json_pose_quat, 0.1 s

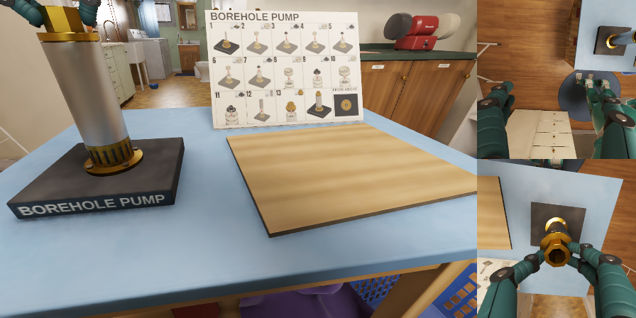R 500 149 234, 1 1 -100, -17 99 1, 29, tips 0 -23 145, 12 24 147, -12 21 146. L 342 508 493, 0 0 -100, 0 -100 0, 126, tips 0 75 145, 12 -74 147, -12 -74 147. Base. Head -8 31. Camera 190 -12 209, 85 -11 -52, -13 -99 0
{"right": {"position": [0.500, 0.149, 0.234], "rotation": [0.003, -0.084, 0.996, 0.003], "gripper": 0.029, "thumb": [0.000, -0.023, 0.145], "index": [0.012, 0.024, 0.147], "middle": [-0.012, 0.021, 0.146]}, "left": {"position": [0.342, 0.508, 0.493], "rotation": [0.002, 1.000, 0.000, 0.000], "gripper": 0.126, "thumb": [0.000, 0.075, 0.145], "index": [0.012, -0.074, 0.147], "middle": [-0.012, -0.074, 0.147]}, "base": [0.000, 0.000, 0.000], "head": [-0.133, 0.543]}

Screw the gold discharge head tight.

{"right": {"position": [0.498, 0.149, 0.233], "rotation": [0.000, 0.165, 0.986, 0.003], "gripper": 0.014, "thumb": [0.000, -0.002, 0.137], "index": [0.012, 0.006, 0.141], "middle": [-0.012, 0.007, 0.141]}, "left": {"position": [0.342, 0.508, 0.492], "rotation": [0.002, 1.000, 0.001, 0.000]}}
